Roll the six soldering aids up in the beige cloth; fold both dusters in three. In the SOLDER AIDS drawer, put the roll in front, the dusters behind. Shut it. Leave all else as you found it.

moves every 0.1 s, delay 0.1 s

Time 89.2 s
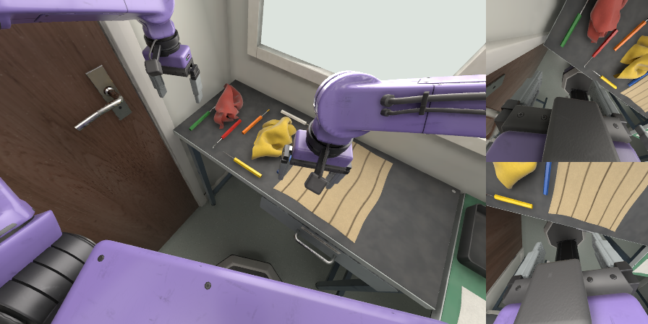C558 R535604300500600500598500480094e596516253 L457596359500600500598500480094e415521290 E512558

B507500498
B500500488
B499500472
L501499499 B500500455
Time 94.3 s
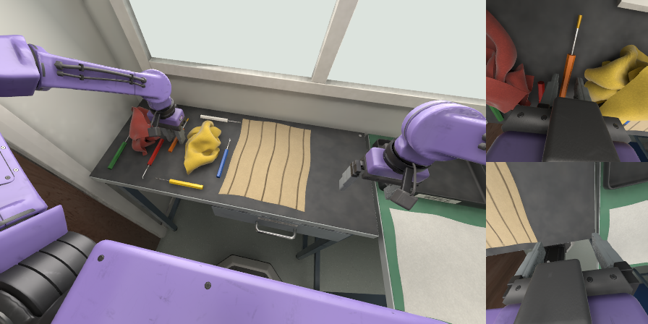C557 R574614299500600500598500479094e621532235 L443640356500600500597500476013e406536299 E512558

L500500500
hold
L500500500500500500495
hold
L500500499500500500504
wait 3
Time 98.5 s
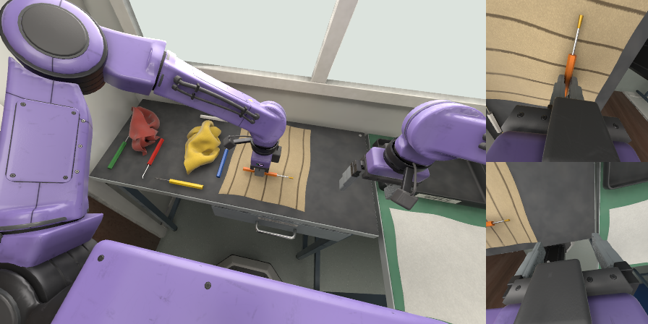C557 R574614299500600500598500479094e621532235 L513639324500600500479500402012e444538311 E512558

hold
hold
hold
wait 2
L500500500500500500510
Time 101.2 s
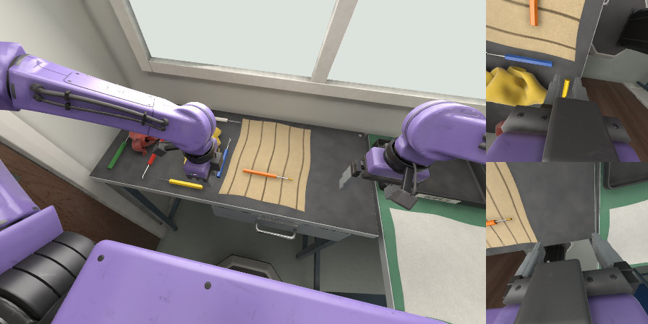C557 R574614299500600500598500479094e621532235 L472628312501600501479501402029e397536291 E512558

L455519508
L470525505499500501500
L485529502e493517504
L494530501
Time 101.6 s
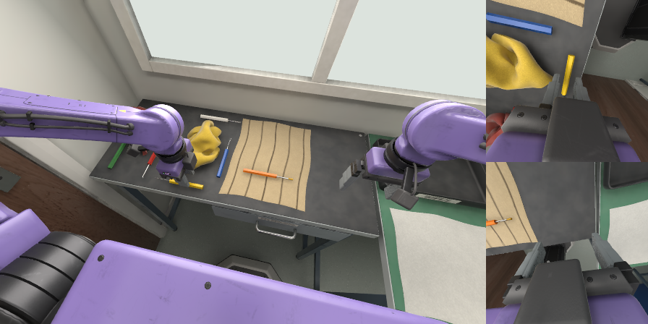C557 R574614299500600500598500479094e622532235 L458635314501600500479500402029e388544286 E512558

L498522501
hold
hold
hold
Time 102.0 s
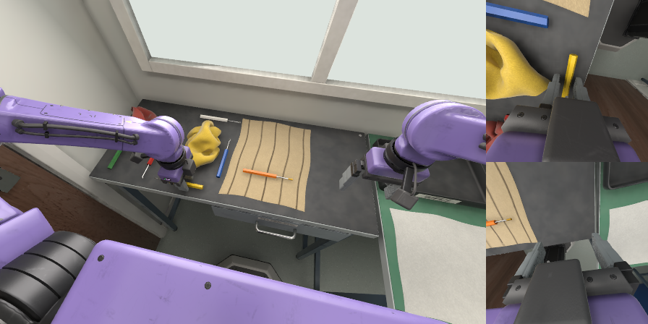C557 R574614299500600500598500479094e621532235 L458641314500600500479500402029e388546288 E512558

hold
hold
L500500500500500500480
hold
hold
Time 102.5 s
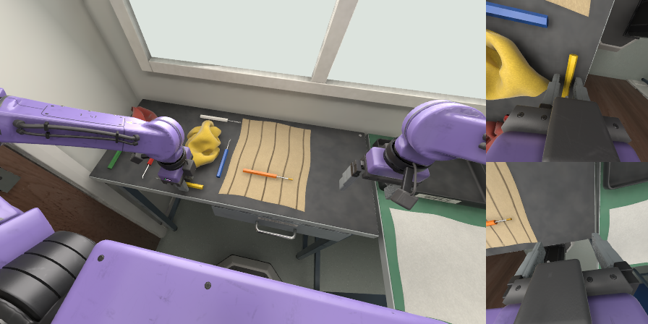C557 R574614299500600500598500479094e621532235 L458641314500600500480500402013e388546288 E512558

L500500500500500500495
hold
hold
L500500500500500500504
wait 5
L502486499
L506473498
L515465496
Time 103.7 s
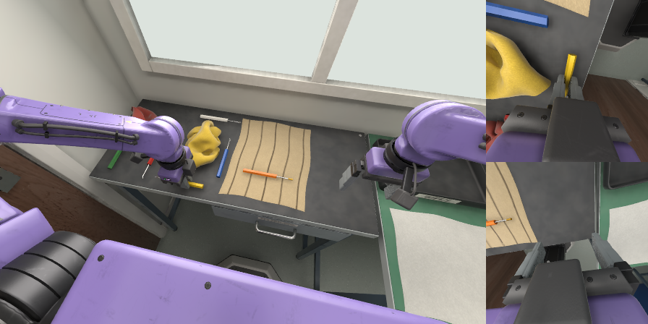C557 R574614299500600500598500479094e621532235 L458638314500600500480500402012e388544287 E512558

L526466494
L538476493e533472516
L549485493500500500500e545473525
L555492493e553476529
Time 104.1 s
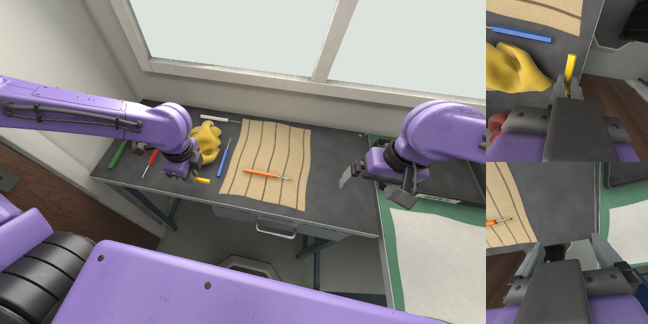C557 R574614299500600500598500479094e621532235 L468629313499600500480500402012e397536290 E512558

L558495493e557480528
L559497497500501499500e558485526
L560499502e558491525
L559501510e557498524
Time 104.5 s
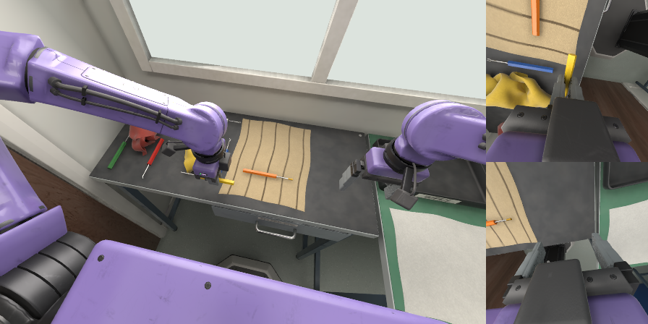C557 R574614299500600500598500479094e621532235 L486627312499600500479500402012e415529299 E512558

L558503516e554503522
L556504522e551508520
L554505525e549512518
L553505527e548515516
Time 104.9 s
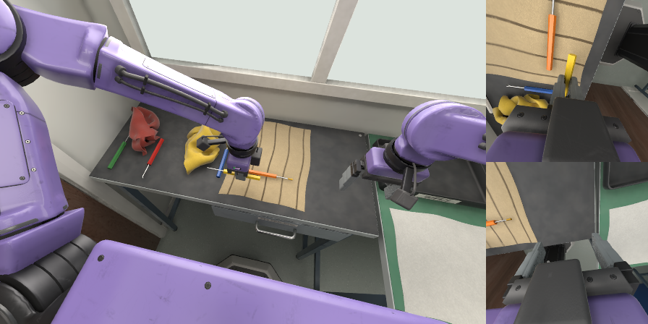C557 R574614299500600500598500479094e621532235 L504628318499600500479500402012e433531306 E512558

L552507527e546517514
L548510525e543519512
L541514522
L529518516
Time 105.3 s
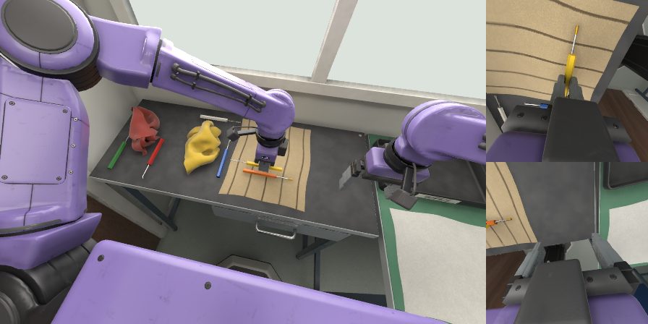C557 R574614299500600500598500479094e621532235 L519631325499600500479499402012e447537310 E512558

L517521510
L507523505
L502522503
L500516501
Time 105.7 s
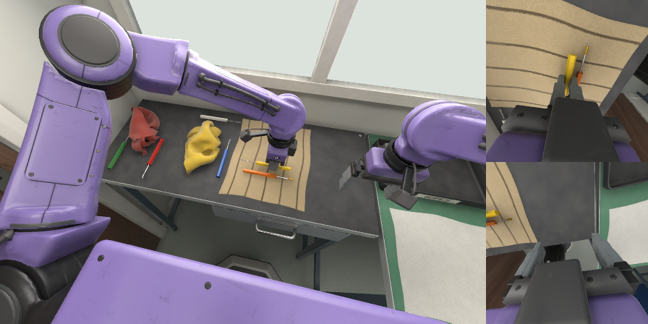C557 R574614299500600500598500479094e621532235 L523638328500600500479500402012e452541312 E512558

L500509501
hold
hold
hold
